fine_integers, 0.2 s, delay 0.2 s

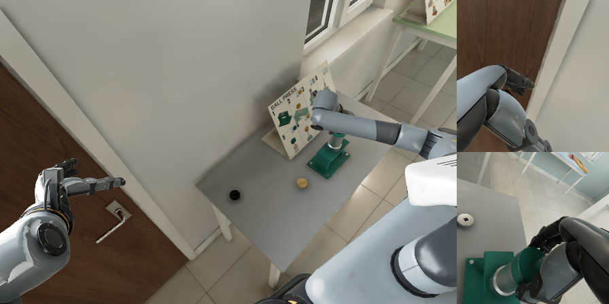R 483 -452 229, -1 1 -100, -44 -90 -1, 52, tips 16 12 124, 27 80 125, 6 80 125, -14 42 57. L 493 345 682, 41 -62 -66, -81 -59 5, 96, tips 17 13 122, 29 -106 123, 6 -107 125, -18 -107 121. Camera 109 230 1102, 52 -24 -82, -55 -83 -10
48348,-45162,22903,-30538,7019,118,5186,1616,1193,12370,2659,8041,12519,560,8017,12508,-1350,4238,5704,49339,34526,68164,22800,-11233,9883,9600,1685,1267,12195,2906,-10602,12347,560,-10695,12458,-1799,-10700,12100

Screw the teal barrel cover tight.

48436,-45253,22884,-31263,2251,130,5913,1591,682,12368,2718,8489,12517,560,8521,12506,-1334,4202,5723,49375,34470,68159,22805,-11235,9878,9600,1683,1261,12196,2905,-10594,12350,560,-10686,12460,-1800,-10704,12098
